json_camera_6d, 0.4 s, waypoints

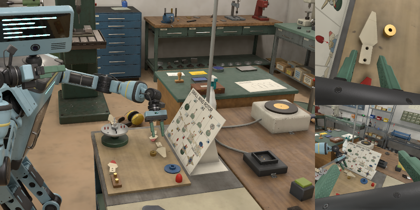R -348 -112 1248, 78 -16 61, 60 -11 -79, 110. L 3 149 1878, 13 96 -23, -97 7 -24, 38. Base. Camera 933, 3 -92 -38
{"right": {"position": [-0.348, -0.112, 1.248], "rotation": [-0.190, -0.982, -0.010, 0.598, -0.108, -0.794], "gripper": 0.110}, "left": {"position": [0.003, 0.149, 1.878], "rotation": [0.218, -0.257, -0.942, -0.967, 0.072, -0.243], "gripper": 0.038}, "base": [0.000, 0.000, 0.000]}

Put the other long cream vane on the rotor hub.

{"right": {"position": [-0.348, -0.112, 1.248], "rotation": [-0.190, -0.982, -0.010, 0.598, -0.108, -0.794], "gripper": 0.110}, "left": {"position": [0.008, 0.181, 1.873], "rotation": [0.218, -0.256, -0.942, -0.967, 0.072, -0.244], "gripper": 0.038}, "base": [0.000, 0.000, 0.000]}
